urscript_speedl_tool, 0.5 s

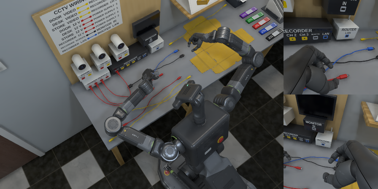R 267 1190 918, -42 88 -21, -44 0 90, 14, tips 14 27 124, 15 67 125, 7 44 74, -10 40 66, -21 39 59. L 52 1381 847, 59 71 38, 55 -1 -83, 16, tips 15 -25 124, 15 -69 126, 6 -44 74, -10 -40 66, -22 -39 59. Base. Camera 2246, -3 89 45, 100 3 0

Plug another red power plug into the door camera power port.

speedl(in_tool([0.001, 0.000, 0.000, 0.00, 0.00, 0.00]), a=5) # right
rq_move(220) # right
set_thumb([0.000, 0.000, 0.000]) # right
set_index([0.000, 0.000, 0.000]) # right
set_middle([0.000, 0.000, 0.000]) # right
set_ring([0.000, 0.000, 0.000]) # right
set_little([0.000, 0.000, 0.000]) # right
speedl(in_tool([-0.016, -0.002, 0.024, 0.00, 0.00, 0.00]), a=5) # left
rq_move(213) # left
set_thumb([0.000, 0.000, 0.000]) # left
set_index([0.000, 0.000, 0.000]) # left
set_middle([0.000, 0.000, 0.000]) # left
set_ring([0.000, 0.000, 0.000]) # left
set_little([0.000, 0.000, 0.000]) # left
set_base([0.000, 0.000, 0.000])
